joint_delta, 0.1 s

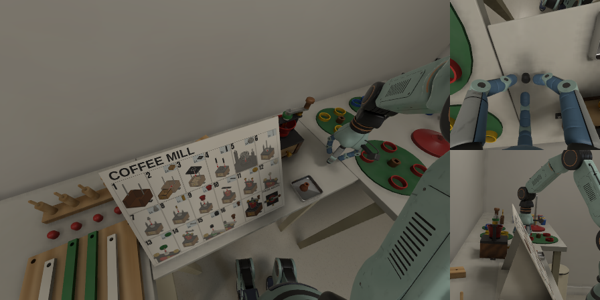R joints 26 18 100 6 52 -102, 422 -204 39, 0 1 -100, 29 96 1, 32, tips 0 -24 146, 21 12 146, -21 12 147. Torso joints 195. Camera 52 209 557, 61 0 -79, -1 -100 0

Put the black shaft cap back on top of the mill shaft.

R500501501499496501501t500500500i500500500m500500500
